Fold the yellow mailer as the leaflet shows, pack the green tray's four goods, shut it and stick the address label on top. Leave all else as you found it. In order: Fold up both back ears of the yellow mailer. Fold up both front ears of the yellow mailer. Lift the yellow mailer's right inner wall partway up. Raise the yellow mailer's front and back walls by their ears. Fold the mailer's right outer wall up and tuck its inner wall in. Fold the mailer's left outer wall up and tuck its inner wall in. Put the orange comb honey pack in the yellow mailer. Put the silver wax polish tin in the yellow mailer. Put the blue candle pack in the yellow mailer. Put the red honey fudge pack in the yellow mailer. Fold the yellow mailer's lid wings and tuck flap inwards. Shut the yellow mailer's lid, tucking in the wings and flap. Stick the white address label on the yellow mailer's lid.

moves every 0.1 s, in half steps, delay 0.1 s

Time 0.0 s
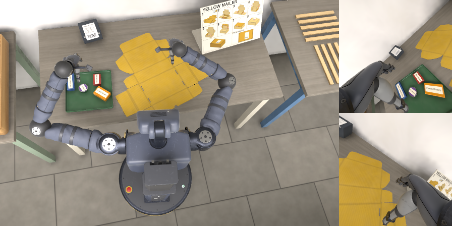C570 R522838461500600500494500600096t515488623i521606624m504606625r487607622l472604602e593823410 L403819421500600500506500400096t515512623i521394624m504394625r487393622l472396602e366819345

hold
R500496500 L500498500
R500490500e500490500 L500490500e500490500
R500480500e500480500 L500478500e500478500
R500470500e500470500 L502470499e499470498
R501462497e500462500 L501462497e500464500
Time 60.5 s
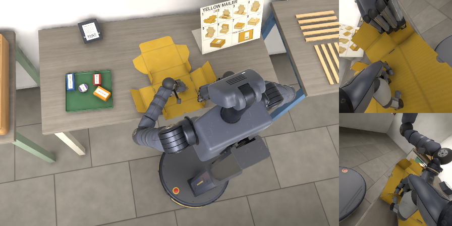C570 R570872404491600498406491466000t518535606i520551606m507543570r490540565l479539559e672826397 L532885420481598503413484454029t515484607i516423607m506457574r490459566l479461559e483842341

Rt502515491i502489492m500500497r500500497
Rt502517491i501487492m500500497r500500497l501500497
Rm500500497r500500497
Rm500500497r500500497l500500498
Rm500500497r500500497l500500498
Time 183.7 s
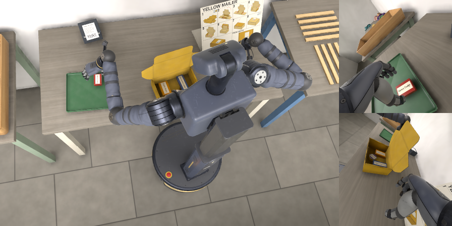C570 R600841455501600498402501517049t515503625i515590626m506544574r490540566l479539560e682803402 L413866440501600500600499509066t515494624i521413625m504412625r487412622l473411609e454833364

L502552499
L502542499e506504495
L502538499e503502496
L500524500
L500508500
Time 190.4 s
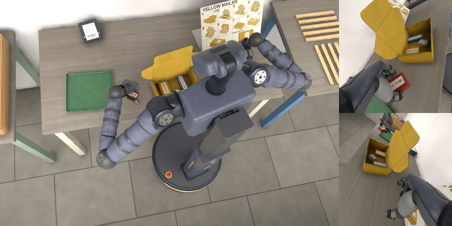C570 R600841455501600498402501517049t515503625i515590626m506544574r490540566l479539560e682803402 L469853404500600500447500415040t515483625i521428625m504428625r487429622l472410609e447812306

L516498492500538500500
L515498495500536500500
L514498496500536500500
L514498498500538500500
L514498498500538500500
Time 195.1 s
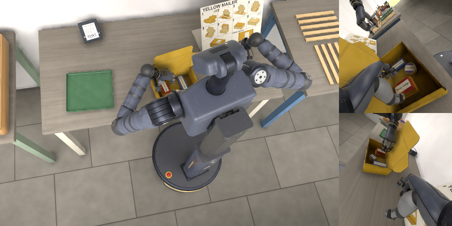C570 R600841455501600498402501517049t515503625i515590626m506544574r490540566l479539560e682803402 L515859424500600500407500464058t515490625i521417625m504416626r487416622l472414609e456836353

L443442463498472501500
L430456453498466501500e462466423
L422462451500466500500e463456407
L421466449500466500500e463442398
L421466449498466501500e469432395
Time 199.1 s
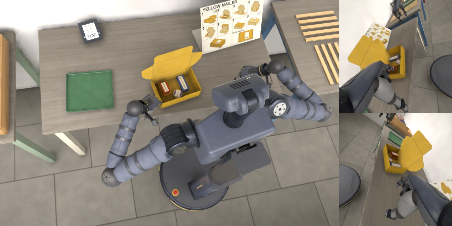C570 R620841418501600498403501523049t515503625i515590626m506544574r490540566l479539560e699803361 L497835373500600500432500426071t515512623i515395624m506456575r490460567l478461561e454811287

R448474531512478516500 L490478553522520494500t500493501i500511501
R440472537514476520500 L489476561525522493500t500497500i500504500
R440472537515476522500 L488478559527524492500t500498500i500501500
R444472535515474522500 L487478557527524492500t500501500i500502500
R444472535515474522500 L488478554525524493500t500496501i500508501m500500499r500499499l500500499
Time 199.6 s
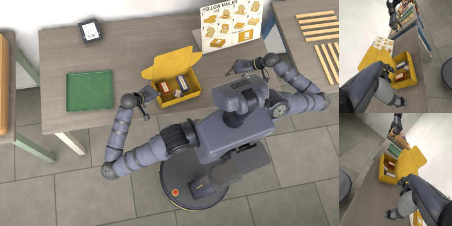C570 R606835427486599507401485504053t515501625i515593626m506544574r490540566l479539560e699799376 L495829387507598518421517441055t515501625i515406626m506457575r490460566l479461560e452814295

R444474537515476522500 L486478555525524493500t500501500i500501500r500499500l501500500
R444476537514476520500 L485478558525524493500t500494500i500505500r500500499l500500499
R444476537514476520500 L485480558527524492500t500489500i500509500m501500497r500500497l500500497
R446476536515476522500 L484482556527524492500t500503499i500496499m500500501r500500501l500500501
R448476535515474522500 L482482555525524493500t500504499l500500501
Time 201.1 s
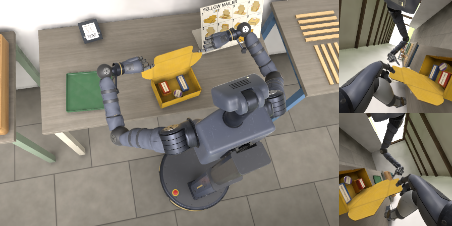C570 R564816456430570511442452434053t515501625i515593626m506544574r490540566l479539560e656821413 L485816426545570555413548510053t515499624i515406625m506457574r490460566l478461559e458824336

L502500499
hold
L500502500
R489508505499500498500 L505514511
R477520508497500499500 L514528525497498499500
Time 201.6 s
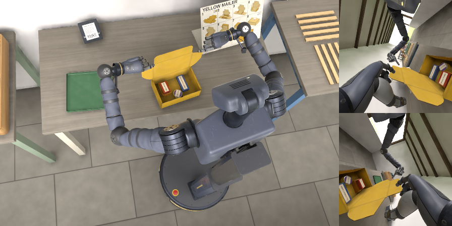C570 R564816456430570511442452434053t515501625i515593626m506544574r490540566l479539560e656821413 L485816426545570555413548510053t515499624i515406625m506457574r490460566l478461559e458824336

R469528510 L522536532
R468530508 L524540533
R469530505 L526542532
R469532504 L527540529
R469532504500500500500 L520524515492492502500
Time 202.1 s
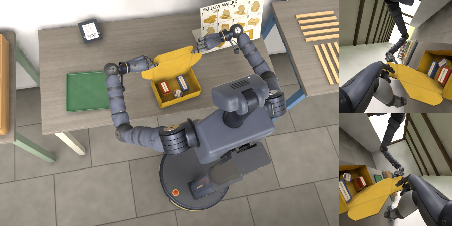C570 R555824458430571510442451435053t515501625i515593626m506544574r490540566l479539560e650824415 L492827434545571555413549508053t515499624i515406625m506457574r490460566l478461559e463827341

R469530504499500498500 L511506499481482502500
R480518496495508494500 L506496489477476502500
R496502491490518487500 L504496485478474501500
R505496487485524483500 L509498482483470501500
R507496486485526483500 L513498481489468501500
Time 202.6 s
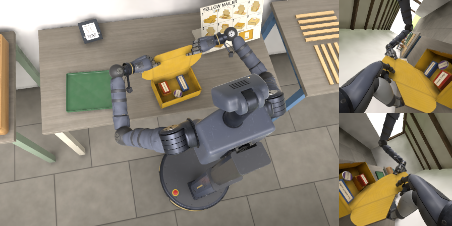C570 R551829457436576512433452443053t515501625i515593626m506544574r490540566l479539560e647826414 L494829433534580549413546484053t515499624i515406625m506457574r490460566l478461559e463828337

R505498482488530488500 L515498480495466498500
R505500478492532493500e543498478 L515500480497466499500t501500500
R505500473494534496500 L518502478499466498500t502500500
R503500472497534499500 L523502478502466499500
R500502471500534500500t503500500 L526502481504466500500t504500501i499500500
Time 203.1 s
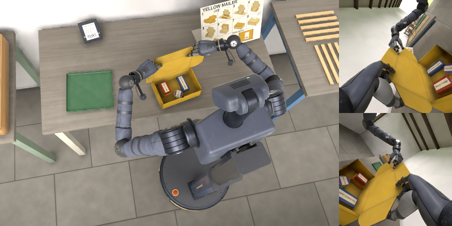C570 R552829452447582521416454469053t513500624i516593626m506544574r490540566l479539560e657825410 L498829428518582554423546456053t512500624i516407625m506457574r490460566l478461559e463831323

R495504471501536502500 L528504485507468501500t505500501
R490504469502534504500t504500500 L534506488509472500500i498499500
R487506467506530504500t505500500i497502499r499501502 L540506490510476502500t505500500
R483508468508528503500 L540506495509478505500t505499500
R480506472509528505500t506500500 L533504495509482505500t505498500i501500500
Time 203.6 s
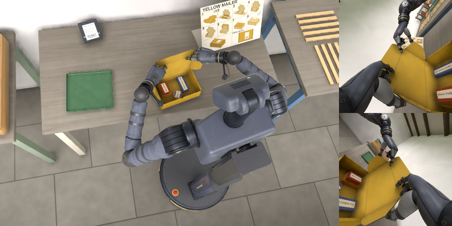C570 R551829445453580539413452493052t513500624i515591626m506544574r490540566l479539560e662829400 L505830425501577563437550441055t514502624i514407626m506457574r490460566l478461559e472838312

R478504473511524504500i499504499 L503486488506488504500
R477504473511520504500 L464466475t505497501
R503486488507514501500t505501500i499503500r500500499 L448458474495504494500e447466485
R540464506 L451462481487512482500t501497501
R555458518492496502500t503503500i501500500 L457466489483514477500t498499500
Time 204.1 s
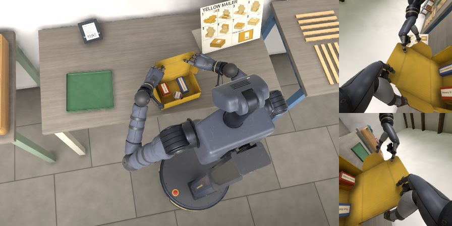C570 R550827440459574552414449504056t517499624i514595625m506544574r490540566l479539560e655840388 L500823420500577564440552438052t519499625i515407626m506457574r490460566l478461559e472838308

R551464520478488504500t501503500i501498500 L463466491480516476500t497501499
R542466520471486505500t498501500 L465466492481516474500t497501499
R535466519469484505500t496500500 L465468496481516474500
R531466519468484506500 L472476502481516474500
R528468522467484505500 L482482508480518472500
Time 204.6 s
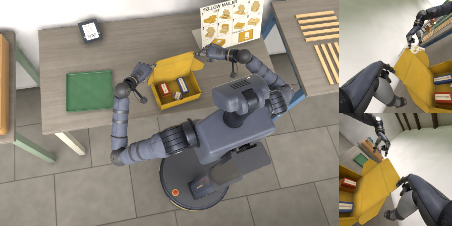C570 R562817444451582530416447506053t516501624i515593625m506544574r490540566l479539560e669826398 L491814417527583548444554438053t516499624i515407626m506457574r490460566l478461559e459827312

R518476520467484505500 L492488515479518474500
R507482519466484507500 L493490519479516474500
R497486517466482507500 L493492519481516474500
R494488516468482506500 L493492519481516474500
R492490517469484505500 L494494520481516474500
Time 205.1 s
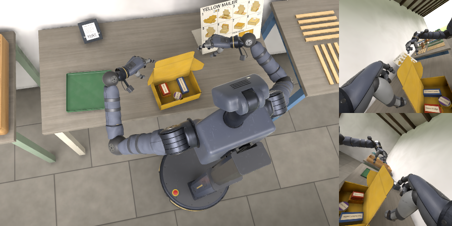C570 R564812448444583495417445510053t515501624i515593625m506544574r490540566l479539560e668820406 L489811420554580526448556436053t516500624i515407626m506457574r490460566l478461559e457824325

R491492518468484506500 L498496523481516474500
R489496518468484506500 L506502537483516477500
R487498519469484505500 L513508556484514479500
R472500526469484505500 L518514571484512479500
R454506533472486506500 L523520578484512481500
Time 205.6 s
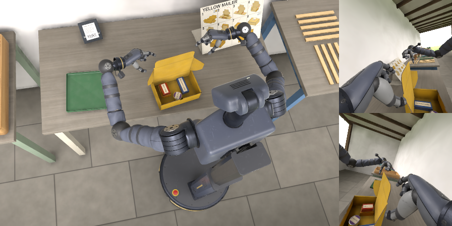C570 R561810452443573463419443514053t515501624i515593625m506544574r490540566l479539560e657820414 L491811430574567503451557434053t516500624i515407626m506457574r490460566l478461559e459822342

R436516539476488505500 L517516556490508489500
R430522539478488504500
R449514524486492502500
R478504506496498500500 L497500495
R500500500
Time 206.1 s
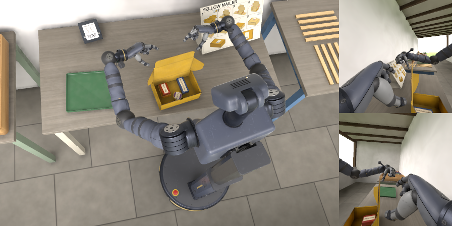C570 R546813460445562443419443517053t515501624i515593625m506544574r490540566l479539560e636819423 L494813439578562496452556433053t515500624i515407626m506457574r490460566l478461559e464820355

hold
hold
hold
hold
R498500501 L497500499
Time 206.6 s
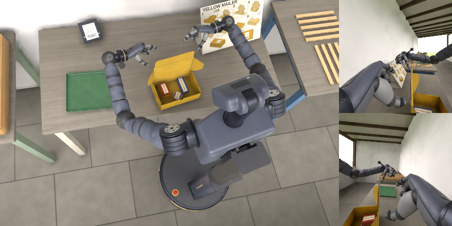C570 R547813460445562444419444517053t515501624i515593625m506544574r490540566l479539560e636819423 L494813439578562496452556433053t515500624i515407626m506457574r490460566l478461559e464820355

hold
hold
hold
hold
R493508481505502502500 L514510491505500502500
R487518462511502504500 L527520483512502503500
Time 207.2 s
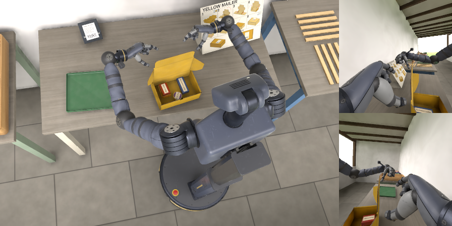C570 R547813460445562444419444517053t515501624i515593625m506544574r490540566l479539560e635819423 L494813439578562496452556433053t515500624i515407626m506457574r490460566l478461559e464820355

R483524455513502505500 L534524478513502505500
R482524457514502507500 L534522478513502505500
R482524457512502507500 L532524478513502505500
R483522459514502507500t500500501 L531522481515502504500
R483516468522498505500 L525518488520506510500t496497501
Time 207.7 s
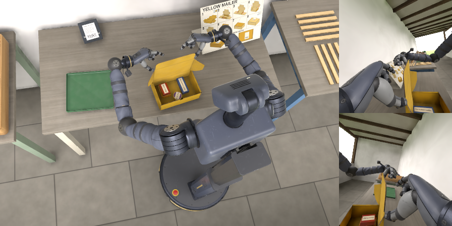C570 R543819450441565453422438512057t516497624i515593625m506544574r490540566l479539560e639826416 L502819434575566502448562440055t519502624i515407626m506457574r490460566l478461559e467827348

R484510481529494506500t498508501 L522516499529508515500t492494501
R487504491535492508500t498513502 L519512502534508515500t490492501
R492502488536492510500t499514502 L514502496535506513500t494491501
R498498477535494514500t500514501 L512498483535506513500t498492501
R505498473535494514500t501508500 L510498473536506512500t502500500
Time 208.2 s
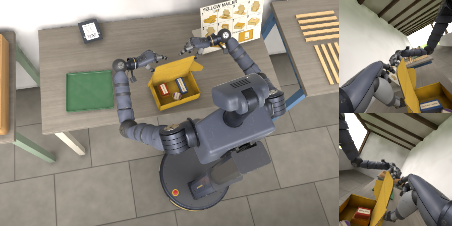C570 R541821445440574469425435489054t514500625i515593625m506544574r490540566l479539560e639828414 L506821433566573515436566460052t513499624i515407626m506457574r490460566l478461559e468829346

R510502473535496514500 L510500473536504512500
R510504475535496514500t501500500 L510504475535504513500
R510506475534494515500t501495500 L510508475535504513500t503502500
R508506474533494513500t501493500e520512477 L509508476535504513500t503502500
R507508477535496513500 L509510476535504513500
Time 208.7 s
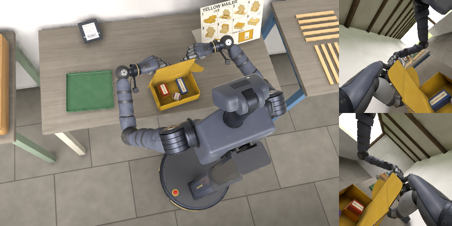C570 R542822439431572491435433463048t515506625i515593625m506544574r490540566l479539560e644833407 L508821427558572537427567486052t514499624i515407626m506457574r490460566l478461559e470834338

R508510479536498512500 L508510479535504513500
R507512481536498512500 L508512483535504513500
R505514482535498513500i501500501 L506514484535502514500t499500500i500501500
R504516485535498513500 L507516486535502514500
R503518488536498510500i501499501 L507518486535502514500
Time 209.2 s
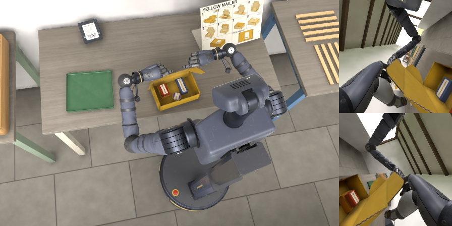C570 R544824435424564510443441443053t515501625i514594625m506544574r490540566l479539560e648837399 L510824422552564556420559507053t516500625i515406625m506457574r490460566l478461559e474839329

R503520488536498507500 L507520488533500518500
R501524488537500505500i501498500 L507522490530500521500
R500524491538502500500 L506524493529498524500
R501526493537504498500 L505526496527496525500i501501500
R500528496534508493500 L504528498522492527500
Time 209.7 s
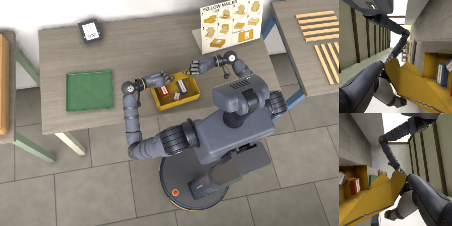C570 R544828432420551531447463424053t515500625i515593626m506544574r490540566l479539560e652839392 L511829419541551576410537524053t515500625i514406625m506457574r490460566l478461559e478842321

R497528499532510487500 L503528501515490528500
R495522503519508489500 L499522503508492521500
R496514506504504494500i504497501 L498512505499496507500i504504501
R496500511486498498500i504497501 L497500508487502491500t503498500
R497488512471496500500i504496501 L495488509479504479500i503505502
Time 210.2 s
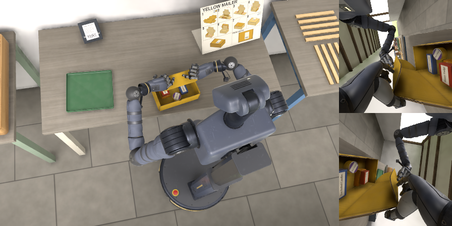C570 R545832431424546546441482421054t515500625i513595625m506544574r490540566l479539560e654840389 L511832419528547584404517523055t513501624i514405624m506457574r490460566l478461559e480843316

R498482514463496502500 L492482511475504474500t503498500
R500480513461496501500 L491478509472506473500
R501478513462496500500 L491476509471504476500i501504501
R501476513463498497500 L491476509470500479500t499500500
R501476513465502492500i500499500 L492478511468498484500t499501500i499499499
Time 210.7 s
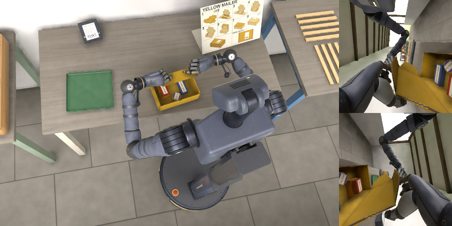C570 R545828433422557526445457428052t515500625i517591626m506544574r490540566l479539560e651838395 L510828421543557570412542520051t516499624i516409626m506457574r490460566l478461559e476840324

R500478513467506487500i498502500 L492478511465496487500i498497499
R501480515466508485500 L492480511464492490500
R503480516466506485500 L489480510465492492500
R515478517472504487500 L478478504470494492500
R527476520477504489500 L465476496476496491500t501499501
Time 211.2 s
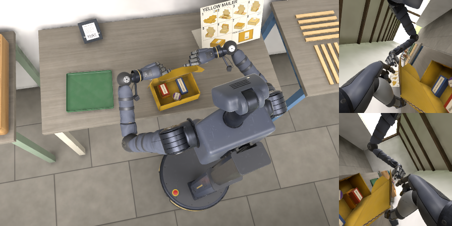C570 R545823437430571509437444447053t515500625i515593626m506544574r490540566l479539560e649834404 L507823423548571551417556499053t514500624i515407626m506457574r490460566l478461559e470836332

R548478522483504492500 L449478486484496494500
R561480522487502495500 L440480480487498495500
R549492519479500497500 L450490484480500490500
R529500520469500495500 L466500494473500484500
R518508520464500493500 L472508502469500481500
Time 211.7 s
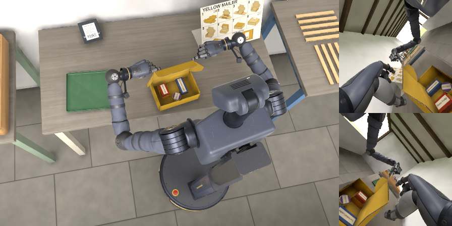C570 R557818442435576496431439460053t515500625i515593626m506544574r490540566l479539560e654829407 L495818419552576538422561486052t515499625i515407626m506457574r490460566l478461559e463830332

R518510520464500493500 L473512504467500482500
R519510517464500493500 L474512501467500482500
R520510515464502493500 L476510500467498482500
R518514516464502493500 L476512500467498482500
R519516517464500493500 L474514501467500482500
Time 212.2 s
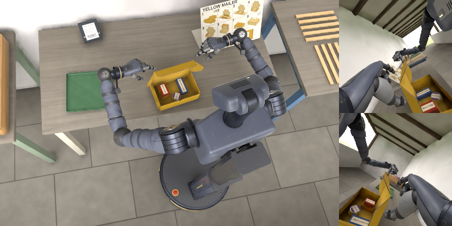C570 R563820446440574470427434483053t515500625i515593626m506544574r490540566l479539560e654827409 L488820419565574516433566466052t515499625i515407626m506457574r490460566l478461559e461827336

R517516518464500493500 L475516503467500482500
R515516517464500493500 L478516504467500482500
R509516515464500493500 L483518506467500482500
R501518515464502493500 L488518512467498482500
R491518518465502492500 L498518519467498482500
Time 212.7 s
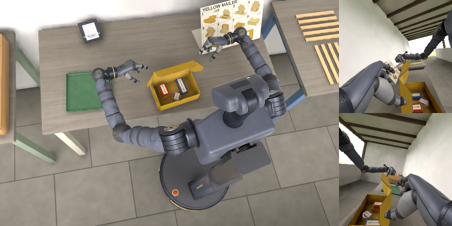C570 R567824449444564448423436504053t515500625i515593626m506544574r490540566l479539560e651826411 L483824418577564496444564447052t515499625i515407626m506457574r490460566l478461559e461824341

R485518516465500492500 L502518523469500481500
R481520516464500493500 L505520524467500482500
R480520514466502494500 L506518522471500485500
R488512508480502496500 L504512514482500491500
R496502502493500499500
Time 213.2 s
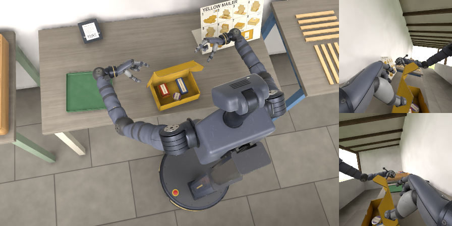C570 R563829453447544428419448527053t515500625i515593626m506544574r490540566l479539560e644826414 L483829424587544478455552428052t515499625i515407626m506457574r490460566l478461559e464823349

hold
hold
hold
hold
hold
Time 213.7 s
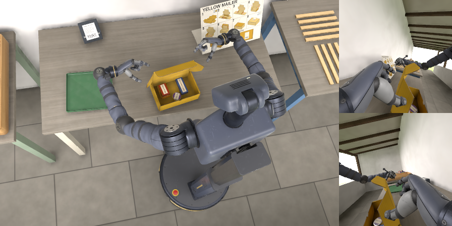C570 R563829453447542426419449529053t515500625i515593626m506544574r490540566l479539560e643826415 L483829424588543477456551426052t515499625i515407626m506457574r490460566l478461559e464823350

L502500499
hold
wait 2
R490514493 L508514498
R480528485 L515528499
R474530481 L522530501
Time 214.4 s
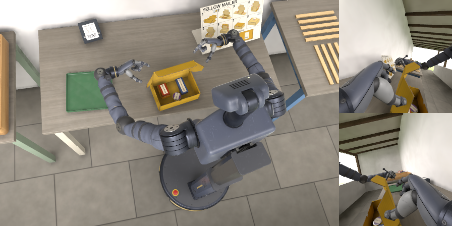C570 R562831453447542426419449529053t515500625i515593626m506544574r490540566l479539560e643827414 L484831424587543477456551426052t515499625i515407626m506457574r490460566l478461559e464824349

R471524480e494510492 L527522505
R466514483 L533512509e507508497
R462504485497502499500 L536506510497500499500
R459500484487502495500 L536502512487500495500
R462502480479500492500 L540502510476500491500
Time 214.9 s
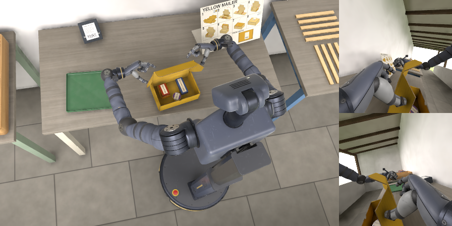C570 R552835448447541426419450530053t515500624i515593626m506544574r490540566l479539560e639830412 L493836426588541476456550425053t515500625i515407626m506457574r490460566l478461559e467827349

R465502477 L542500505t499500499
R469502472 L543500498500500500500t500499499
R482502466513500505500t500503500 L535502486513500505500
R496506464527500510500t500504501 L524506476526498508500t501496500
R505510464532502512500t500505501 L518510467532498512500
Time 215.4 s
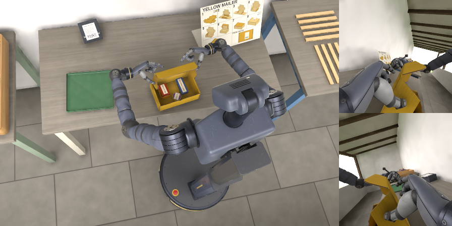C570 R545836441448541425418451530056t515498624i515593626m506544574r490540566l479539560e637832410 L503836425588540475456548424055t514502624i515407626m506457574r490460566l478461559e471831347

R511514462535502513500 L515512466535500513500t501496501
R513516461535500514500t500505500 L514514465535500513500
R513516463535500514500 L515516462535500513500
R512516464535500513500 L513518463536500512500
R512518464535500513500e527512468 L514520465536500510500
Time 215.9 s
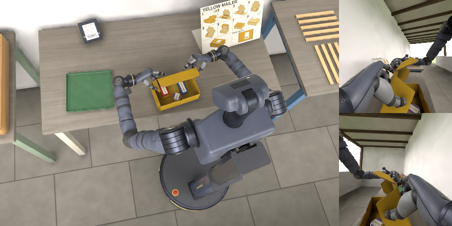C570 R548840432442556441425435512053t515501624i515593626m506544574r490540566l479539560e643837402 L506840416582556491449564443052t515499624i515407626m506456574r490460566l478461559e472836335

R512522468535500513500e527512468 L513524467534500511500
R512526470533500513500e521512466 L512526468535500513500
R511528473533500513500 L509528472535500513500
R510530473535500513500 L508530474534500511500t499499500
R509532476535500513500 L509532476534500511500
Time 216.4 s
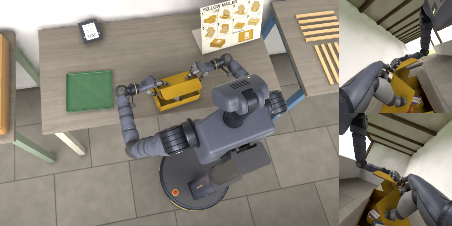C570 R551847424435565461433427489053t515501624i515593626m506544574r490540566l479539560e649840392 L509847409575565511441573466052t516499624i515407626m506456574r490460566l478461559e475840324

R510530478534500511500m500499500 L508532479531500514500e510506464
R509520482524500495500 L505522482516500521500
R507510488515500475500 L502510486497500528500
R507504490512502468500t500502501 L502504486488498532500
R508504489511502466500t500502501i500499500 L500504487487498535500t500499500
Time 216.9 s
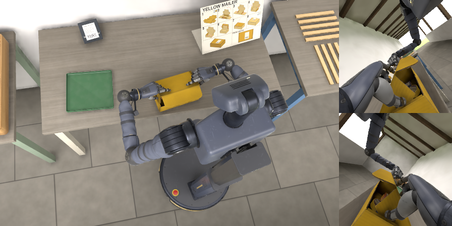C570 R553853420440577477429436472053t515501624i515594626m506543574r490540566l479539560e655840387 L510853404561577520427564476052t515499624i514406625m506456574r490460566l478461559e475840316

R506506489513500465500t500500501 L503506488487498535500t500501500
R504506489513500465500t500498500 L504506489488498532500i501501500
R504508489513502465500 L504506489488498532500i501502500
R504510489512502468500 L504510489488498532500
R504520489509502476500i500498500 L504520489490500527500
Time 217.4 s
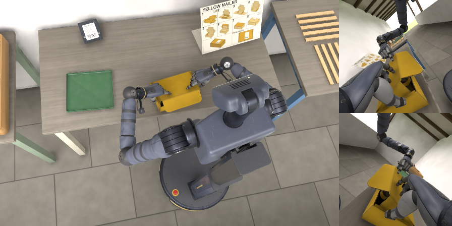C570 R556856418467594488412465468053t515501625i515595625m506543574r490540566l479539560e659835395 L509856401533594512412535468053t515499624i515406625m506456574r490460566l478461559e468835314

R505522491506500484500 L503522492494500516500
R499486507503500492500i500497500 L497486508497500508500
R491444528 L490444527
R485426543i500499500 L485426543
R481430549i500501500 L483430548
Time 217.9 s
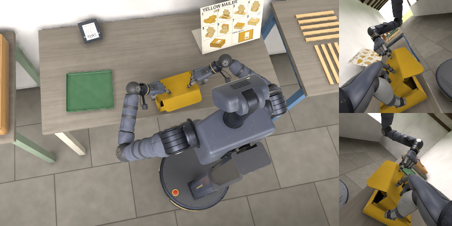C570 R556851420477597492409476467052t515500625i515592625m506543574r490540566l479539560e656832401 L508851403522597508409524467052t515499624i515407625m506456574r490460566l478461559e465833318

R480436556 L480438556i500499500
R480440556501500497500 L481444559497500499500
R484432536510500489500 L491460555486502502500
R489420510520500477500 L501476548474502506500
R489420490523502474500 L505484544468502508500
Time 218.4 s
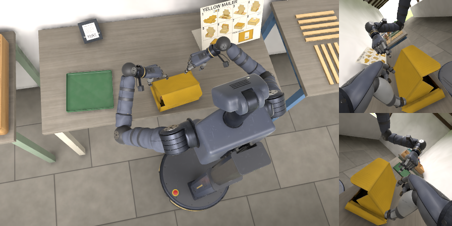C570 R551833433483598496408483466053t515500625i515593625m506543574r490540566l479539560e646825415 L504837418522598500408520466053t515499624i515407625m506456574r490460566l478461559e462827338

R482432475520502477500 L507488543468502508500
R466460447511500486500 L511496548470502507500
R454486420 L518506553477502507500
R448498407m500501500 L531526561488502503500
R451500410 L539546565
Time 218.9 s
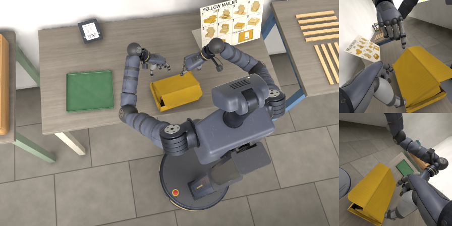C570 R543821420497600508406500466053t515500625i515593625m506543574r490540566l479539560e633816426 L507836430515595474407505465053t515499624i515406625m506456574r490460566l478461559e467818362

R469500444 L544558566
L543562564
L537574551
L530584530
L519592507
